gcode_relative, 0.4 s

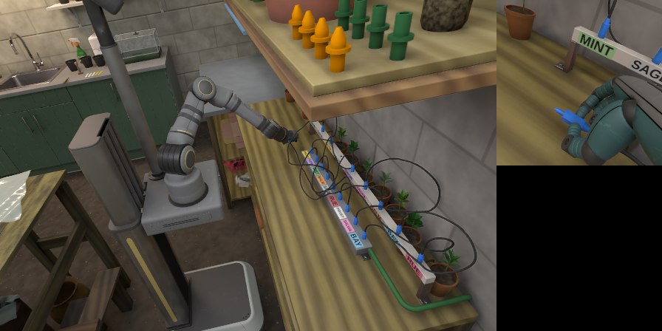R 520 284 34, -1 46 -89, 99 11 5, 2, tips 15 28 90, 15 48 91, 6 37 57. Base. Camera 238 -866 814, 5 80 -60, 98 -16 -13

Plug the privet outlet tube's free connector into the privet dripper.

G91 G1 X-37.9 Y-35.1 Z54.6 A-12.6 B-8.4 C8.0 S0.0
M100 (middle) 0.0 0.1 -3.1
